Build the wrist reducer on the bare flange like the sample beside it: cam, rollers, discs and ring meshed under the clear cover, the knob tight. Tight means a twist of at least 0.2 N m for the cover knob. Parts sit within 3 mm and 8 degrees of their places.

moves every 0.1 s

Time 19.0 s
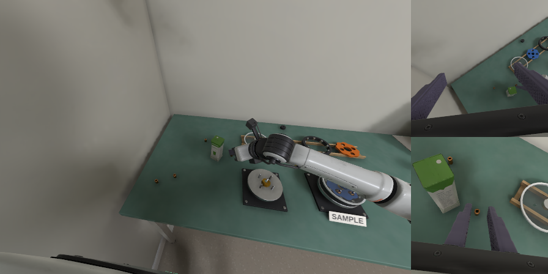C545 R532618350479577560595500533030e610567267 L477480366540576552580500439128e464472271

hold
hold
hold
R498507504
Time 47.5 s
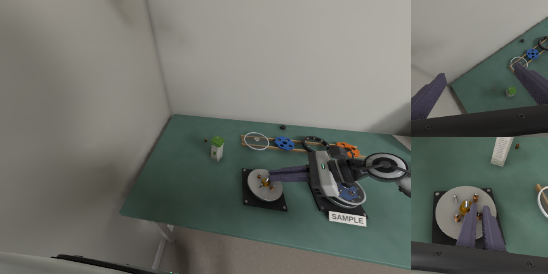C545 R560614316432567530540500592010e635552229 L477480366540576552579500439128e463472271

R501501500
R501501500500500500497
R501501500500500500497
R501501500500500500497
R501501500500500500497
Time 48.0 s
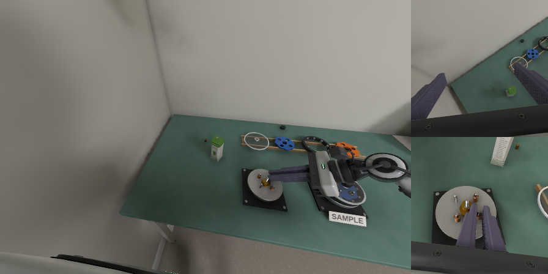C545 R560614316432566530540500592010e635552229 L477480366540576552579500439128e464472271

R501501500500500500497
R501501500500500499497
R501501500500500499497
R501501500500500500497
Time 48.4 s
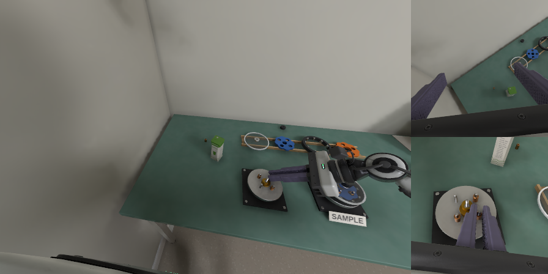C545 R560614316432567530540500592010e635552229 L477480366540576552579500439128e464472271

hold
hold
R501501500500500499510
R501501500500500499506
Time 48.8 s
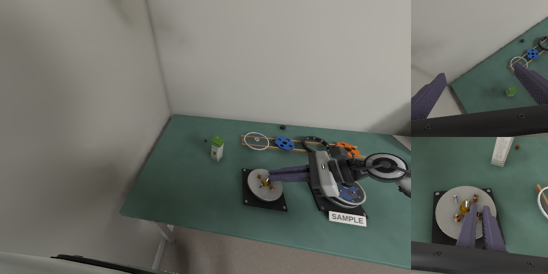C544 R560614316432567530540500592010e635552229 L477480366540576552579500439128e464472271

hold
hold
hold
hold
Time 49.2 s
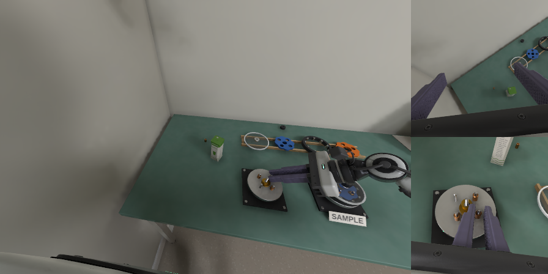C545 R560614316432567530540499592016e635552228 L477480366540576552579500439128e463472271

hold
hold
hold
R500492500
R500483500
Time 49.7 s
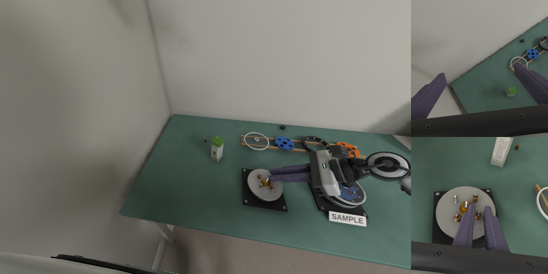C545 R560612316432567530540499592016e635551228 L477480366540576552579500439128e463472271

R500475500
R500471500e502488499
R500474500
R499481500
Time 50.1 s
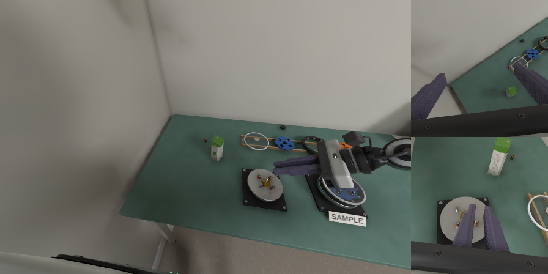C545 R560601316432567530540499592016e636547227 L477480366540576552579500439128e464472271

R500490500
hold
hold
hold
B505500500
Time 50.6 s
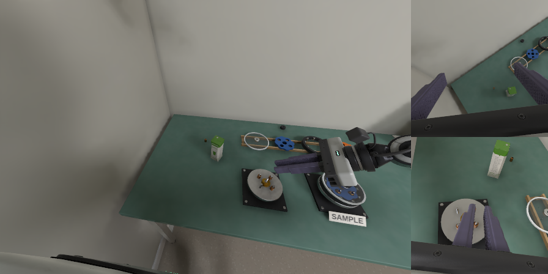C545 R560599316432567530540499592016e636547227 L477480366540576552579500439128e464472271

B517500500
R500501501 B530500500
B535500500
B529500500
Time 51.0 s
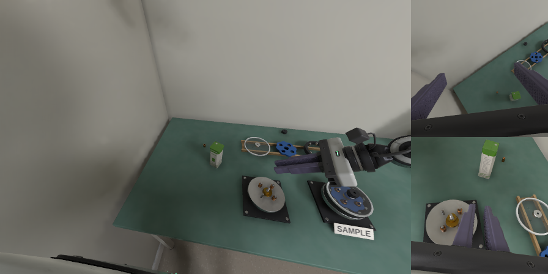C545 R560599316432567530540499592016e636547227 L477480366540576552579500439128e464471270

hold
hold
hold
R490496507500500499513 B501500500
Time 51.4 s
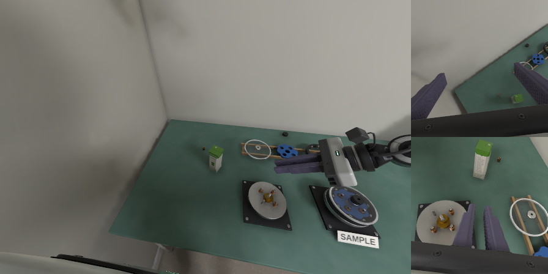C544 R560599316432567530540499592016e636547228 L477480366540576552579500439128e464472271

R479494517499501498500
R469492524497503494500
R463490526495504491500
R459489528495505489500
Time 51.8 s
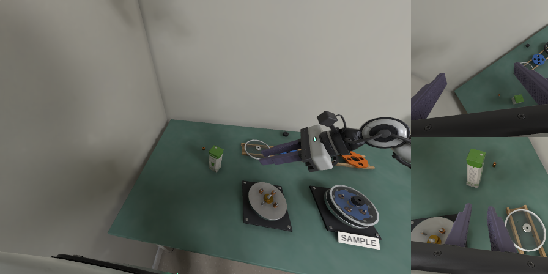C545 R548595325439573529543500590029e631548243 L477480366540576552579500439128e463472271

R459491530494506488500
R460492530494506488500
R460492530494506488500e456483557
R459493529494506489500e450478553
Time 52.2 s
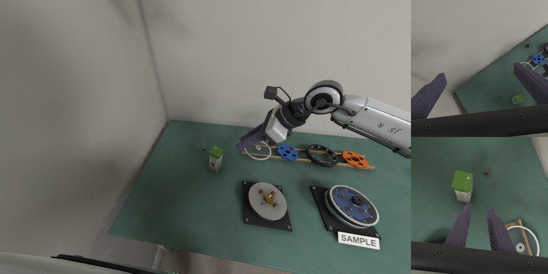C545 R530592338455586526550500587029e615544270 L477480366540576552580500439128e464472270

R459494529494506489500e444479547
R459496530493506489500
R458496530493506489500
R458500528495505491500
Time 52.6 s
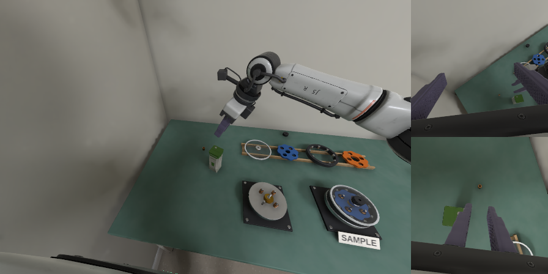C545 R512589351472594519558500582029e586535288 L477480366540576552580500439128e463472271

R461505527496504493500 L500500500
R473521519498502496500
R485539510
R495551505
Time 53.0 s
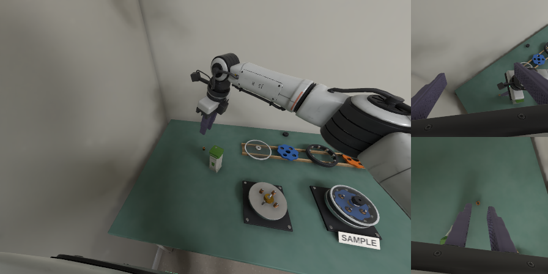C545 R500598359480597515560500580029e564536293 L477480366540576552579500439128e464472271

R499552502
R500544501
R500533501
R500518500
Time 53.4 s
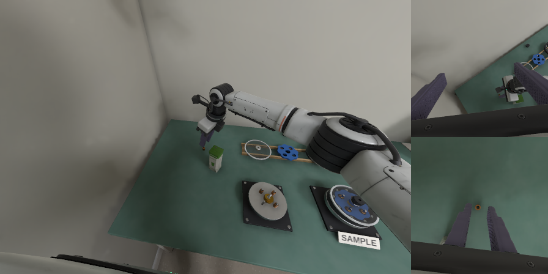C545 R499617360480597516560500580029e562546293 L477480366540576552579500439128e463472271

R500506499
hold
hold
R497508502499500500500
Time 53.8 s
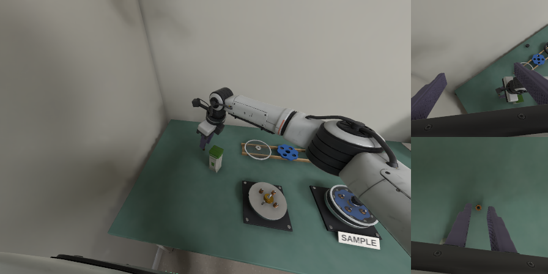C545 R499618360479596516560499580029e563547292 L477480366540576552579500439128e463472271

R495515503
R495517502
R499515501
R500508500
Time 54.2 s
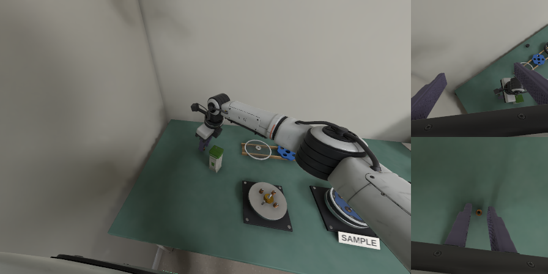C545 R498625360479597515560500580029e558550292 L477480366540576552579500439128e463472271

hold
R500500500
R500500500500500500478
hold
hold
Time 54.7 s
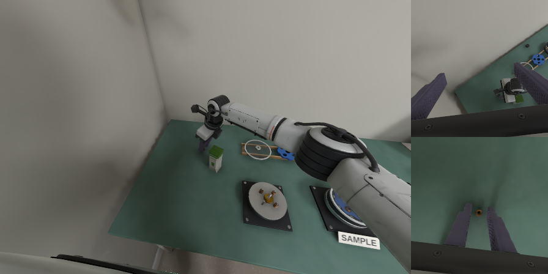C545 R498626360479597515560500580026e558550292 L477480366540576552579500439128e463472271

hold
hold
hold
hold
R500500500500500500496
R500500500500500500504
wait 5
R500487500
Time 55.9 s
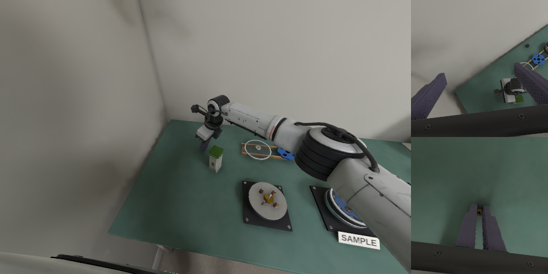C545 R498625360479597515560500580011e558550292 L477480366540576552579500439128e463472271

R501473500
R502459498
R503452494500498500500
R510451486500493500500
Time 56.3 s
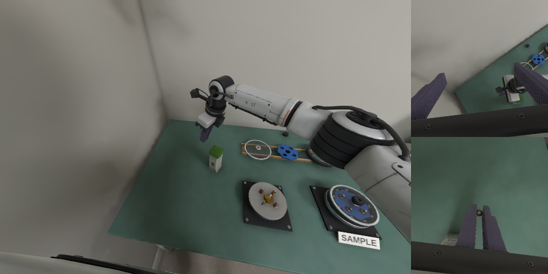C545 R499607359479596516558499581011e563542293 L477480366540576552579500439128e463472271

R517455477499488500500
R523464468499483500500
R527474461499480500500
R530484457498480500500
